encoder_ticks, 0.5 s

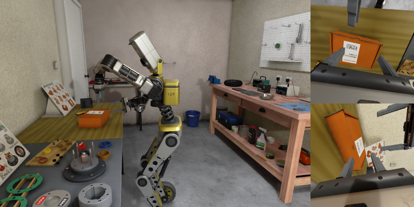R joints 30 16 -83 135 -48 -105 -25, 360 -22 115, 98 2 -21, 21 0 98, 50. L joints 126 12 -119 88 -53 74 63, 443 24 181, 1 -1 -100, -1 100 -1, 100. Torso joints 388. Base. Camera -21 1435 514, 5 -97 -24, -100 -4 -1
2388,2233,1098,3589,1506,859,1761,50,3478,2181,694,3051,1443,2888,2762,100,388,0,0,2048

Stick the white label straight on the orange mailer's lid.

2388,2232,1098,3589,1506,858,1761,50,3501,2208,702,3067,1452,2912,2754,100,388,0,0,2048
